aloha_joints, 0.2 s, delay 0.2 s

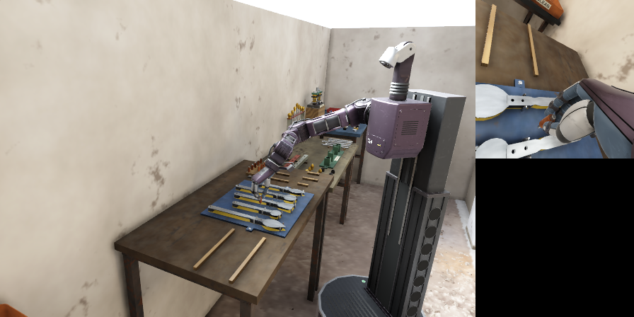R joints 68 21 -81 83 40 -66 56, 594 -1 914, 0 0 -100, 98 19 0, 3, tips 13 32 104, 20 50 105, 5 45 104, -9 35 47, -18 35 43. Torso joints 704. Base. Camera 922 1104 1462, -20 -93 -32, -98 20 1
[1.193, 0.360, -1.410, 1.442, 0.694, -1.153, 0.985, 0.04, 0.013, 0.032, 0.104, 0.020, 0.050, 0.105, 0.005, 0.045, 0.104, -0.009, 0.035, 0.047, -0.018, 0.035, 0.043, 0.704, 0.000, 0.000, 0.000]

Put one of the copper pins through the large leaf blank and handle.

[1.176, 0.154, -1.410, 1.210, 0.648, -1.115, 0.979, 0.00, 0.014, 0.041, 0.100, 0.018, 0.042, 0.102, 0.005, 0.043, 0.103, -0.009, 0.036, 0.047, -0.018, 0.034, 0.043, 0.705, 0.000, 0.000, 0.000]
